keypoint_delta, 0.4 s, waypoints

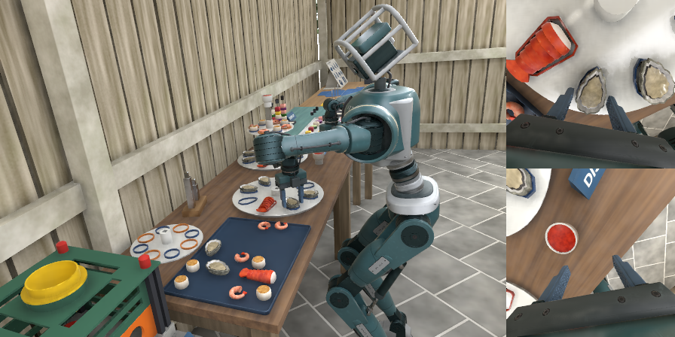R 328 577 1747, -1 100 -1, 92 2 40, 78. L 88 629 1293, 0 100 0, 94 0 34, 60. Base. Camera 1446, -4 35 94, 99 10 0

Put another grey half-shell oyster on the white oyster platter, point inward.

R500500500 L469474458502500508498500494 B500500500
